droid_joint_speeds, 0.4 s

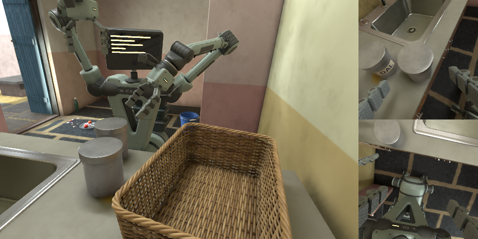R joints 160 11 -118 71 -24 107 -127, 407 -13 299, 0 0 -100, 0 -100 0, 116. L joints 1 135 13 115 -21 43 -36, 509 190 140, 44 -53 -73, -78 -63 -1, 116. Torso joints 254. Camera 1040 441 346, -91 -18 -37, -20 98 4

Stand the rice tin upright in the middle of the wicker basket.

[0.00, 0.00, 0.00, 0.00, 0.00, 0.00, 0.00, 0.00, -0.02, 0.00, 0.00, 0.00, 0.00, -0.04, 0.01, 0.00, 0.000]
